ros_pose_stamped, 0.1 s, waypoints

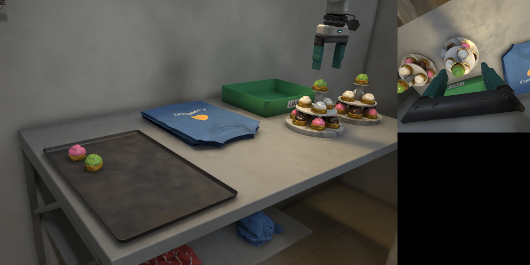R 563 -422 231, 0 -1 -100, 41 91 -1, 78. Base. Camera 196 718 410, 57 -74 -36, -78 -62 5
pose: {position: {x: 0.5630, y: -0.4219, z: 0.2305}, orientation: {x: 0.212, y: 0.977, z: -0.004, w: 0.002}}
gripper: {position: 0.0784}
base: {forward: 0.0000, left: 0.0000, turn_left: 0.000}

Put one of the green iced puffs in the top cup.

pose: {position: {x: 0.5504, y: -0.3998, z: 0.2363}, orientation: {x: 0.210, y: 0.978, z: 0.000, w: 0.001}}
gripper: {position: 0.0940}
base: {forward: 0.0006, left: -0.0006, turn_left: 0.000}
